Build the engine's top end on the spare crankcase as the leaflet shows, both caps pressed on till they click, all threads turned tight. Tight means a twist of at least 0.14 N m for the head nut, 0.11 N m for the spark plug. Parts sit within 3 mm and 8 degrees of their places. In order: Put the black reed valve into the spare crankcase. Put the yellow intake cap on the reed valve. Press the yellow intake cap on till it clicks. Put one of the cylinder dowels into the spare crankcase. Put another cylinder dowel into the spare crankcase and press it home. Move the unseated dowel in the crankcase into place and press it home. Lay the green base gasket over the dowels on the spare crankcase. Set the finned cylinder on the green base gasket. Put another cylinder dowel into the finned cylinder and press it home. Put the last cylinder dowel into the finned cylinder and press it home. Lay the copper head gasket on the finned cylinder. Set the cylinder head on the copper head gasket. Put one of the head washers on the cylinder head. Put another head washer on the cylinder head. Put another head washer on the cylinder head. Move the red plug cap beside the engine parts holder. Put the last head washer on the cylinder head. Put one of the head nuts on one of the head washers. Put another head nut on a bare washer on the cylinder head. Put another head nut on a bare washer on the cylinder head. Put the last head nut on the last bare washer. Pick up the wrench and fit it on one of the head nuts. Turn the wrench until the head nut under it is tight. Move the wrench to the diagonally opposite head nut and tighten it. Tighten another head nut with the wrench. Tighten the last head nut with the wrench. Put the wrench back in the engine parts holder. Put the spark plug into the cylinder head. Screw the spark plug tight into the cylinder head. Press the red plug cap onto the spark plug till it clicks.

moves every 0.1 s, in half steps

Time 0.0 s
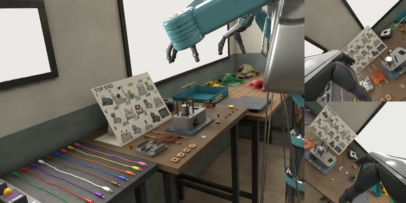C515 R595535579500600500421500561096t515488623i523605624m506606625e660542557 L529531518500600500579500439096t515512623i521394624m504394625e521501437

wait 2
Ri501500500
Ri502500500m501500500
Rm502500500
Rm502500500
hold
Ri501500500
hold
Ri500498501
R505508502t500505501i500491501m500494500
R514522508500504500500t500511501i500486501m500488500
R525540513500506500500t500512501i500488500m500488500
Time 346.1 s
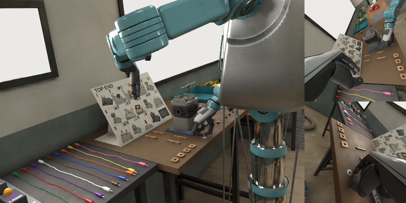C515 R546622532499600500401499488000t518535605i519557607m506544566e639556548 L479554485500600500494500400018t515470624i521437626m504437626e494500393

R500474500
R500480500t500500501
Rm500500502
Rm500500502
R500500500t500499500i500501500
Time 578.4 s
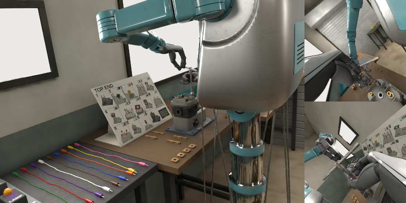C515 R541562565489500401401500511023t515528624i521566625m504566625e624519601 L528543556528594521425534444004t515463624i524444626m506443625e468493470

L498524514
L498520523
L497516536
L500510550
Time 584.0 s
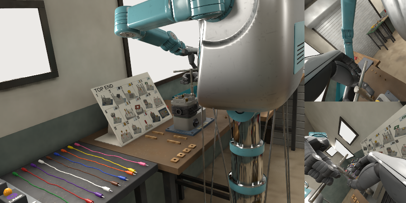C515 R541562565489500401401500511023t515528624i521566625m504566625e624519601 L551549564527594521425534444004t514463624i524444626m506443625e479490489

L483500409
L450500425e453490429
L421500456e456524421
L408502490
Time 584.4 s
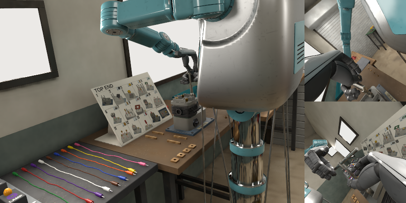C515 R541562565489500401401500511023t515528624i521566625m504566625e624519601 L540549552527594521425534444004t515463624i524444626m506443625e470487476

L415502528
L434502560
L467500584
L501500592e544514574
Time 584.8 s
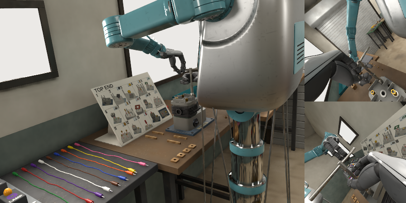C515 R541562565489500401401500511023t515528624i521566625m504566625e624519601 L529549565528594520425535444004t515463624i524444626m506443625e471498476

L530500585e549502576
L550500570
L560500546
L565500526
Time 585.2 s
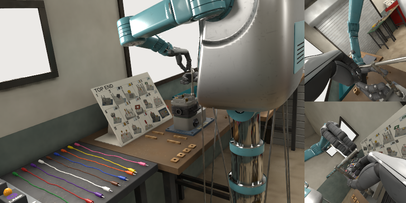C515 R541562565489500401401500511023t515528624i521566625m504566625e624519601 L537549577528594520425534444004t515463624i524444625m506444625e481498490

L561500510
L555500498
L545500487e504494506
L537500481i501498500e498500499
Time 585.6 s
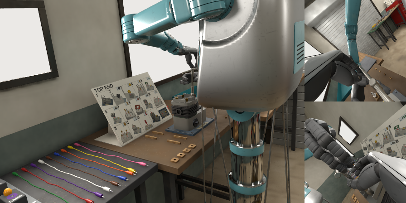C515 R541562565489500401401500511023t515528624i521566625m504566625e624519601 L550549577527594520425534444003t515463624i523445625m506444625e485497494

L525500483e497504497
L518500484e497504497
Le497502497
Li501497501
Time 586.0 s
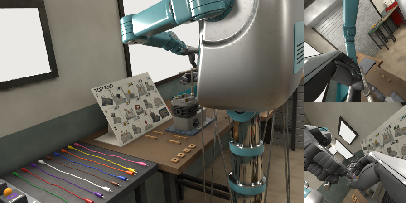C515 R541562565489500401401500511023t515528624i521566625m504566625e624519601 L553549574527594521425534444003t515463624i524445625m506444625e484497493

hold
hold
L509500491i500497501
L514500482
L514500478
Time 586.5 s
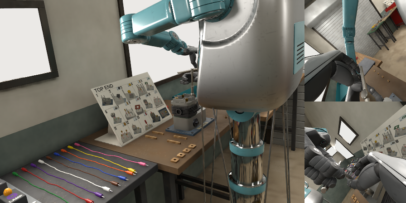C515 R541562565489500401401500511023t515528624i521566625m504566625e624519601 L553549573528594521425534444004t515463624i524444625m506444625e483496493

L512500479i501497501
L509500484
hold
hold
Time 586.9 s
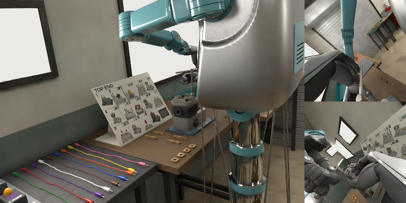C515 R541562565489500401401500511023t515528624i521566625m504566625e624519601 L555549570528594521425534444004t514463624i524443626m506444625e482494492

Lt502500501i501499501
hold
L498498504t503500500
L494492515t503500500
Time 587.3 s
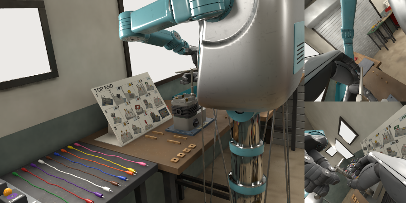C515 R541562565489500401401500511023t515528624i521566625m504566625e624519601 L555549570528594521425534444005t514463625i524442626m506444625e482494492

L490480517i500500499
L490464513t499500500
L488454503i499501499
L479454493i499501500
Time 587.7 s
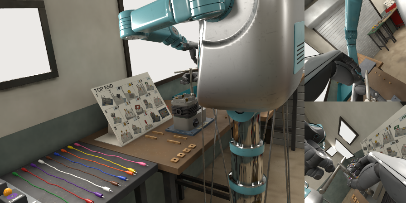C515 R541562565489500401401500511023t515528624i521566625m504566625e624519601 L553542573528594520425534444004t516463624i524443625m506444625e482492492

L466460478
L448466464i500501500e462476457
L436468452
L429468447
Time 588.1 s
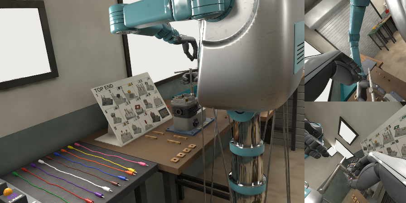C515 R541562565489500401401500511023t515528624i521566625m504566625e624519601 L543535566527594521425534444004t515463624i524444625m506444625e475488484

L431470448
L438474453
L451478463
L465484476e486494468
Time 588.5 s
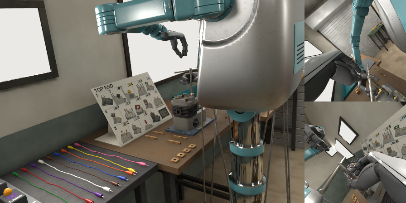C515 R541562565489500401401500511023t515528624i521566625m504566625e624519601 L531529557528594521425535444004t515463624i524444625m506444625e467487470

L478492486e493492482
L490496493
hold
hold
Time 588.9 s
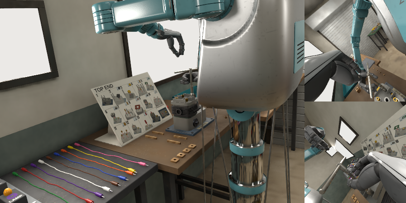C515 R541562565489500401401500511023t515528624i521566625m504566625e623519601 L527528554528594521425534444004t515463624i524444625m506444625e466486468

hold
R498496499500490500500
R496492500500480500500
R494490499500472500500
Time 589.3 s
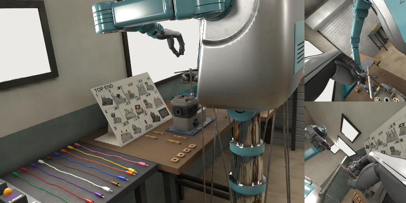C515 R541561565498500400400500502023t515528624i521566625m504566625e621519602 L528528554528594520425534444004t515463624i524444625m506444625e466486468

R494490499500468500500
R494492499500472500500
R496494498500478500500
R498496499500488500500
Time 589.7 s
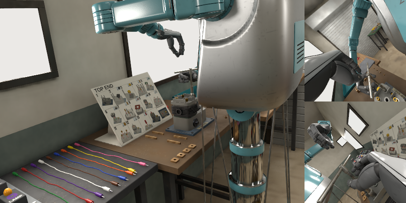C515 R540560564516500401401500484023t515528624i521566625m504566625e611519602 L527528554528594520425534444004t515463624i524444625m506444625e466486468

R500498500
hold
Rt500503500i500498500m500498500
Rt500505500i500496500m500496500
Ri500496500
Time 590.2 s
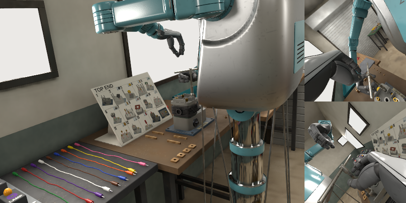C515 R540559564517500401401500483019t515530624i521565625m504564625e611519602 L528528554528594520425534444004t515463624i524444625m506444625e466486468

Rt500504500i500495500m500496500
Rt500504500i500495500m500496500
Ri500495500m500496500
Rt500504500i500496500m500496500
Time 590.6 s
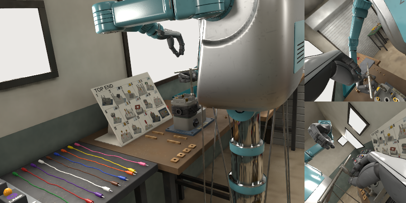C515 R540559564517500401401500483009t515535624i521559625m504559625e611519602 L528528554528594520425534444004t515463624i524444625m506444625e466486468

Rt500502499i500498499m501500500
Rt501509497i500494498m501498499
Rt502515494i500490496m500496498
Rt502516494i500489496m500495498
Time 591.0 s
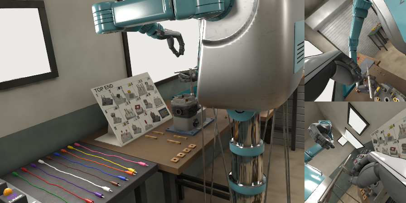C515 R540559564517500401401500483005t515538623i521557625m504558625e611519602 L528528554528594520425534444004t515463624i524444625m506444625e466486468

hold
hold
R500484500
R500468500
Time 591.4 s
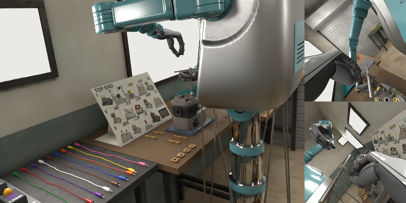C515 R540557564517500401401500483004t515538623i522556625m504557624e611519603 L527528554528594520425534444004t515463624i524444625m506444625e466486468

R498462504500502500500
R499466508500506500500
R500480524498516499500
R503492538497528497500
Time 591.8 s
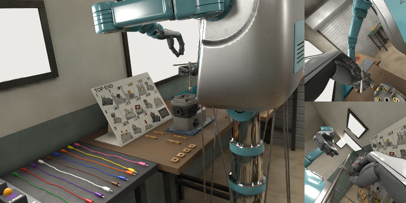C515 R540552568509499400400501491004t515538623i522556625m504558625e616515604 L527528554528594521425534444004t515463624i524444625m506444625e466486468

R501500547495534496500
R500500548495536496500
R500500548495536496500
R501500547497536497500
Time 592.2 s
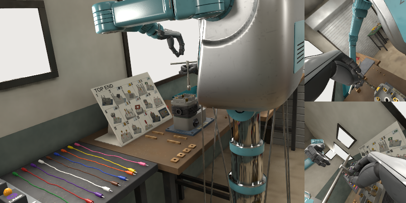C515 R539552578483496402402504517004t515538623i522556625m504558625e624513604 L527528554528594520425534444004t515463624i524444625m506444625e466486468

R501500547498536495500
R501500547496536494500
R501500547495534496500
R499500546495536496500
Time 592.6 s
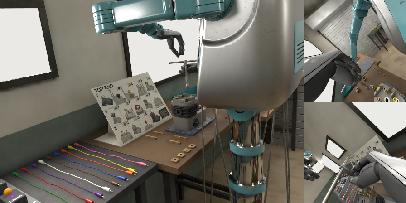C515 R538552588458495409409508541004t515538623i522556625m504558625e632511603 L528528554528594520425534444004t515463624i524444625m506444625e466486468

R499500546495536496500
R498498543497536497500
R499498546497536497500
R500500544495536496500t503515495i498490496m500494497
